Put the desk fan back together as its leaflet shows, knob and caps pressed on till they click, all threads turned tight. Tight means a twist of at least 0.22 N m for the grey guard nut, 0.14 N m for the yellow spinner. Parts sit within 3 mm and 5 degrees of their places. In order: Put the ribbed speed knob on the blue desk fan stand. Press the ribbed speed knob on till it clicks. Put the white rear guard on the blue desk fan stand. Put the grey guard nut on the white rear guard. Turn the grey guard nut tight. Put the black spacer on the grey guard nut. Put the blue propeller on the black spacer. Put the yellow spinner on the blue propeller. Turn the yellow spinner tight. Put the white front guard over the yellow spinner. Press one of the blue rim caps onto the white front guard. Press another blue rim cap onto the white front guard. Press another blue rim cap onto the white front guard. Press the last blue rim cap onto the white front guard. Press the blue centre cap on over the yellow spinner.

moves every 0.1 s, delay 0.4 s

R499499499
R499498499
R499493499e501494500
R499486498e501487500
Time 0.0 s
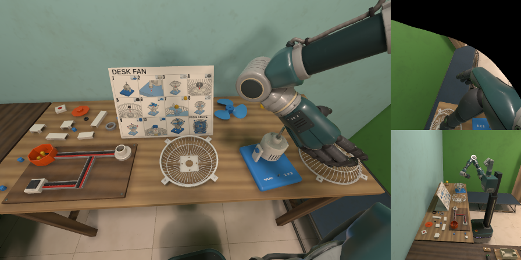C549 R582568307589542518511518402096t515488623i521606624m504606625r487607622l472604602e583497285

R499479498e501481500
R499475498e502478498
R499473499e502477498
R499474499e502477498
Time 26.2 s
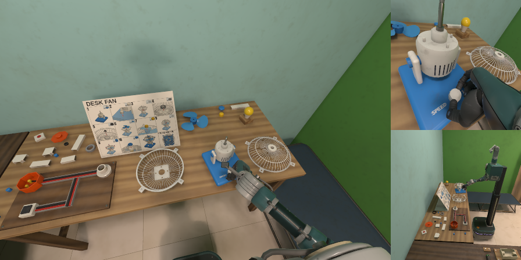C549 R544677338469593521555499583013t518527607i518565607m506545562r490543556l478542551e595623240

Rt499511496i503487495
R500502499t499513495i503486494
R500499499
R499496499
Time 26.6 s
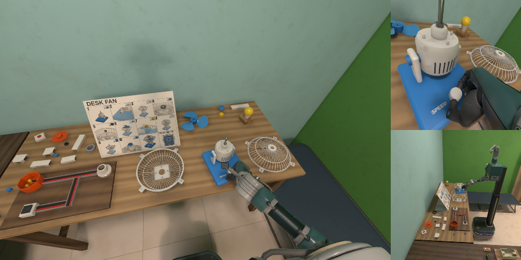C549 R544678338469593521555499583013t519527606i518565606m506545562r490543556l478542551e595624240

R499494499
Rt500510496i500487494
R499497499t500506498i499491496
Rt500504498i500493496
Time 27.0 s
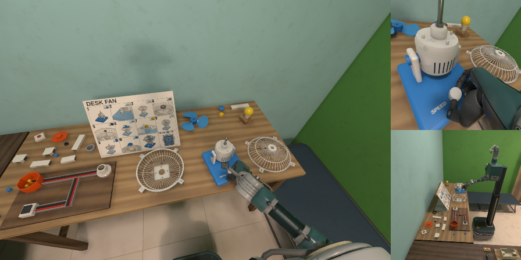C549 R544677337469593521555500583013t517528606i520565607m506545562r490543556l478542551e595624239

hold
hold
R500498499
hold
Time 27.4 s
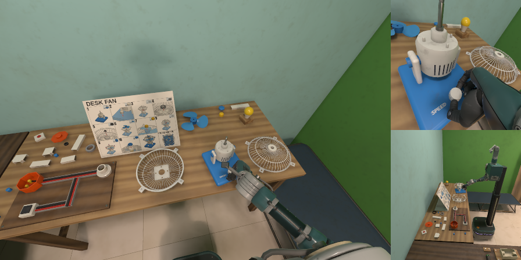C549 R544676337469593521555500583013t517528607i518565608m506545562r490543556l478542551e595623239

R499498499
hold
hold
hold
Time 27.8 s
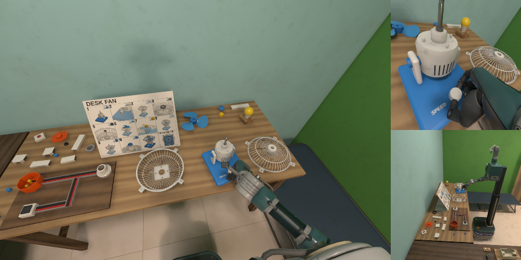C549 R544676337469593521555500583013t517528607i518565607m506545562r490543556l478542551e595623239

R499498499
R499497499
hold
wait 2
R499497499
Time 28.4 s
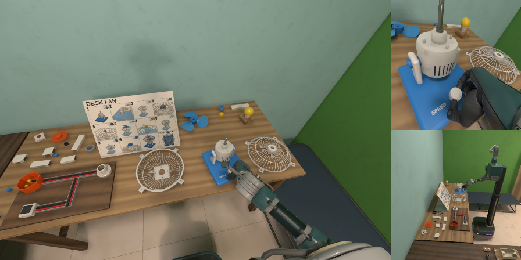C549 R544675337469593521555500583013t517528607i518565607m506545562r490543556l478542551e595623239

R499495499
R499493499
R499495499
R499499499
R499503500
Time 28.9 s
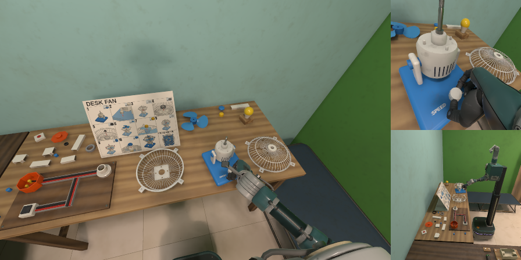C549 R544674337469593521555500583013t517528607i518565607m506545562r490543556l478542551e596623240

R499505500
R500506499
R500506499
R500506499
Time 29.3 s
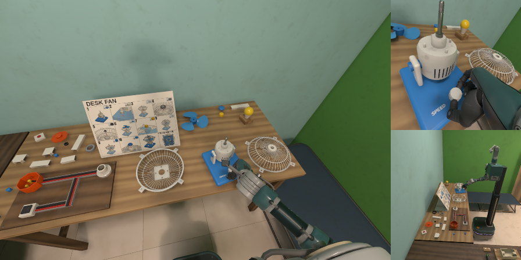C549 R544674337469593521555500583013t517528607i518565607m506545562r490543556l478542551e596623240

R499506499
R499505499
R499503499
hold
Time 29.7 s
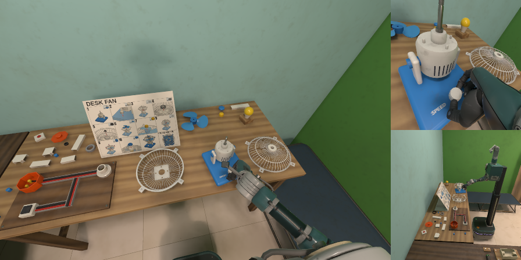C549 R544677337469593521555500583013t517528607i518565607m506545562r490543556l478542551e595624239

hold
hold
Rt499503499i500494498
Rt500501499i500498499
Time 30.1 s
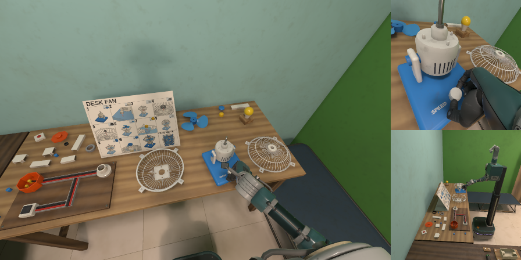C549 R544678337469593521555500583013t517528606i518565607m506545562r490543556l478542551e594624239

Rt500499500i500501500
Rt500498500
Rt499497500i500502500
Rt499497500i500502500
Rt500497500i500503500
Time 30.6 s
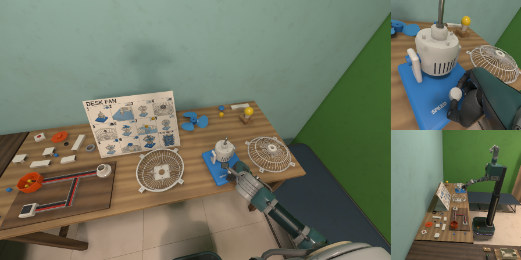C549 R544678337469593521555500583013t518527606i518566607m506545562r490543556l478542551e594624239

Rt500498500m500499504r500498502l500499501
Ri499502500m500499506r500497504l500499503
R499498499m500500506r500499506
R499497499t500503500i499498500m500499508r500500508l501498507
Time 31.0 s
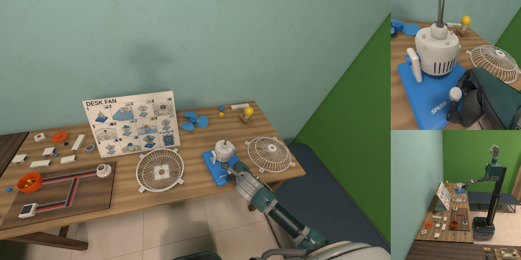C549 R544678337469593521555500583019t517524606i518569607m506545562r490543556l478542551e594624239

Rt500505500i500496500r500500506
Ri500496500
Rt500503500i500496500
Ri500500501
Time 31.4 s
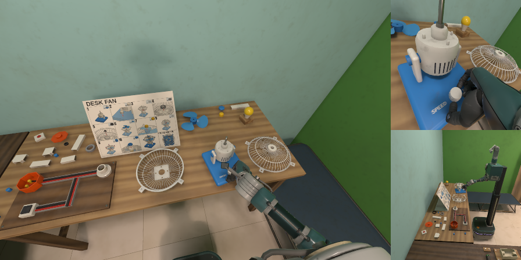C549 R544677337469593521555500583019t517523606i517570607m506544570r490541563l478540555e594624239

Rt500504498i501494498m500500499r500500499l500501499
Rt501511495i502487494m500500497r500500497l501501498
Rt502517492i504482490l501501497
Rm500500497r500500497
R499499499t503519491i503481489m500500497r500500497l500500498
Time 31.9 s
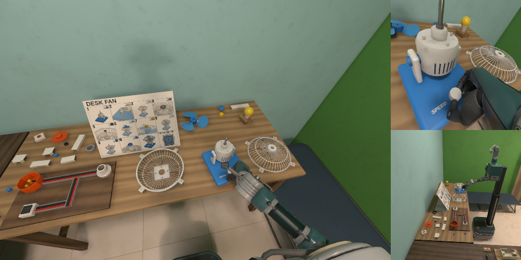C549 R544677337469593521555500583013t517527607i517567608m506543574r490540566l479539559e595624239

Ri500480489m500500497r500500497l500500498
R499502500t502519491m500500497r500500497l500500498
R499504499m500500497r500501497l500501498
R499506499
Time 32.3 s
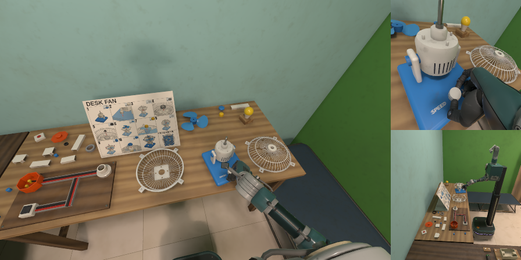C549 R544677337469593521555500583011t517528606i522566608m506543570r490540562l479540556e594624239

R499508499m500500497r500501498l500501498
R499508499
R499508499i503481490m500501498r500501498l500501498
hold
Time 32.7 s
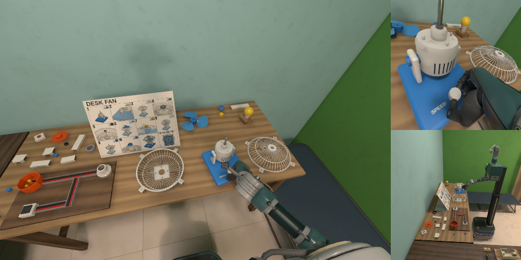C549 R544677337469593521555499583012t518528607i518565608m506543566r490541559l479540553e594624239

hold
R499504499m500501499r499501499
R499501499e504497502
R499497499
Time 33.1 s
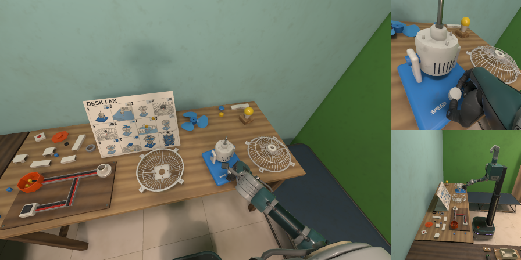C549 R544678338469593522555499583012t518528606i518565607m506544563r490542557l478542551e594624239

R499494499
hold
R499497499
hold
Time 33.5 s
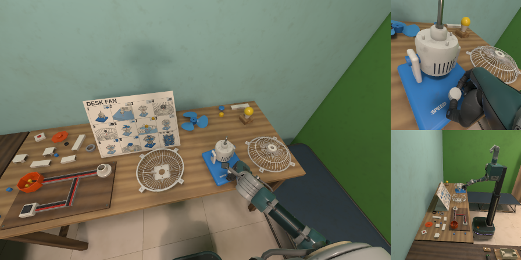C549 R544677337469593521555500583013t518528607i518565608m506545562r490543556l478542551e595623239

hold
R499495499t501521489i504480488
R499490499
R499487499
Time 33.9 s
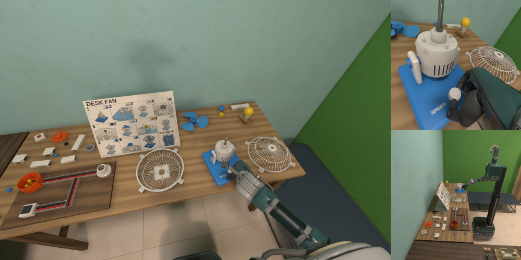C549 R544676337469593521555500583013t518528607i518565608m506545562r490543556l478542551e596623240

R499488499
R499492499
hold
R500504499
R500510499
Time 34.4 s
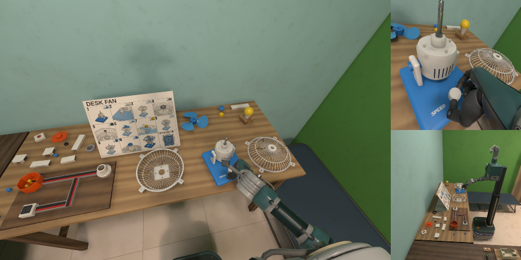C549 R544672337469593521555500583012t518528607i518565608m506545562r490543556l478542551e597622240

R499511499
R499508499
R499506499
R499506499
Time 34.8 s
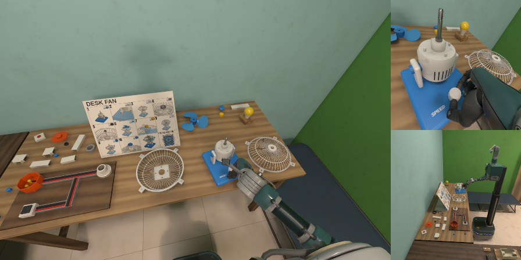C549 R544672337469593521555500583012t518528607i518565608m506545562r490543556l478542551e596623240

R499505499
R499504499t501516492i503484491
R499503499t500506498i501494498
Rt500499500i500501500
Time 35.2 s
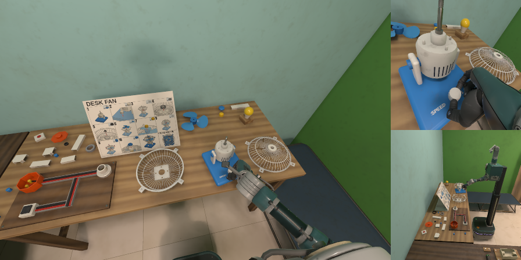C549 R544676337469593521555500583012t518528607i518565608m506545562r490543556l478542551e595623239

Rt500498500
Rt500497500i500502500
Rt500497500i500502500
Rt499496500i499505500m500499502r500499501l500499501
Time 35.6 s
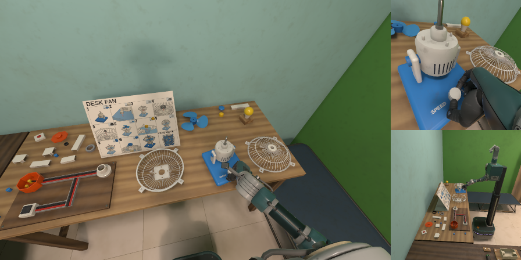C549 R544677337469593521555500583013t518528607i518565608m506545562r490543556l478542551e595624239

Rt499498500m500499506r501497503
Ri499502500m500500507r500498506l501498505
Rm500500506l501499503
Rm500500506r500500503l501499506
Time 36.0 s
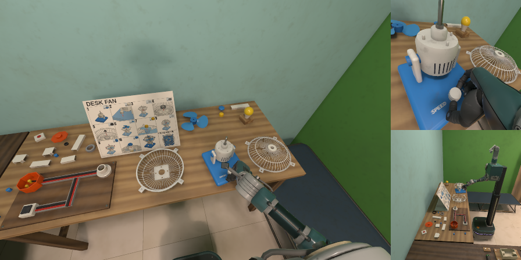C549 R544677337469593521555500583020t517523607i517570608m506544563r490542556l478541551e595624239

R500497499r500500502
R499495499t500503500i500497500m500500503r500500504l500499504
Rt501505500i501495500
R499498500i501495500
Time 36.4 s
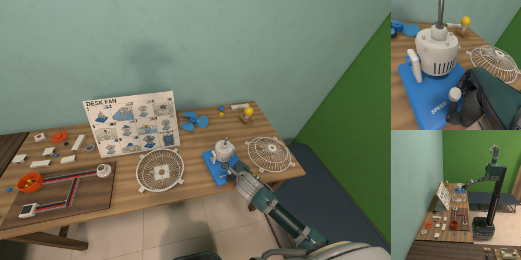C549 R544677337469593521555500583020t517523607i517571608m506544571r490540562l479540556e595624239

Ri501494500
Rt500502500i500499500
Rt499501499i500496498
Rt500509495i502489494m500500498r500500498l501501498
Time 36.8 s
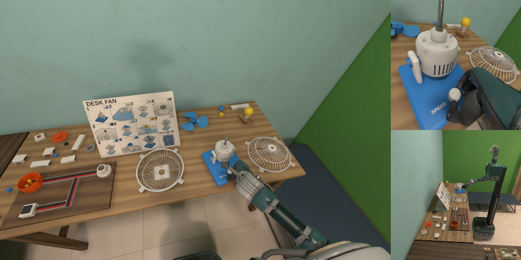C549 R544676337469593521555500583014t518527607i517567608m506544574r490540566l478539560e595624239

Rt502517492i504482490m500500497r500500497
Rt502519491i504481489m500500497r500500497l501501497
Rt503521490i502479488m500500497r500500497
Ri500479488m500500497r500500497l501500498
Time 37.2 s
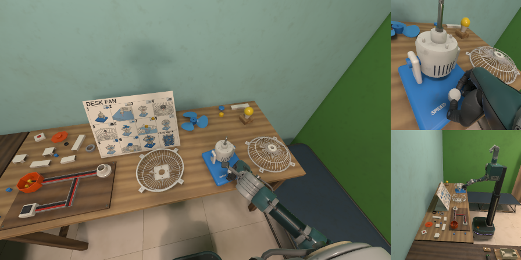C549 R544676337469593521555500583012t517527606i518565608m506544573r490540565l478539559e595624239

R499502499t502522489m500500497r500500497l500500498
R499505498t501520490i504481490m500500497r500500497l500500498
R499507498t501522488i504479487m500500497r500501497l500500498
R499509498m500500497l500501498
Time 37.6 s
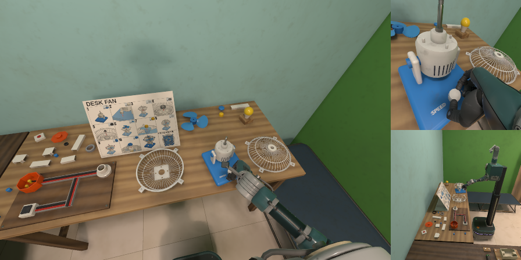C549 R544676337469593521555500583012t518527607i517564608m506544569r490540561l479540556e595624239

R499509499i504479488m500500497r500501498l500501498
Rt501522489r500501498l500501498
Rm500501498
R499508499
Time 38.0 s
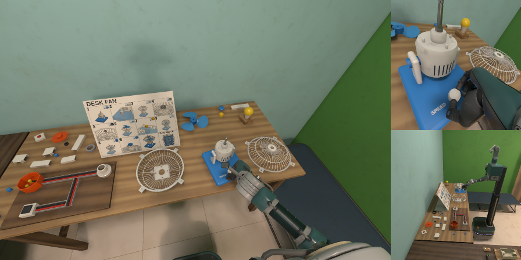C549 R544677338469593522555499583012t519528607i519565608m506544565r490541558l478540553e595624239

Rr499502499l500501499
R499506499499500500500e503498501
R499502499
R499499499
R498496499
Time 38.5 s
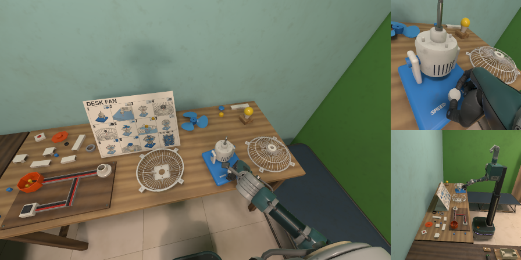C549 R544677338469593522555499583013t518528606i519565608m506545563r490542556l478541551e595624239

R498495499
Rt502520490i503480488
Rt503522488i504478486
hold
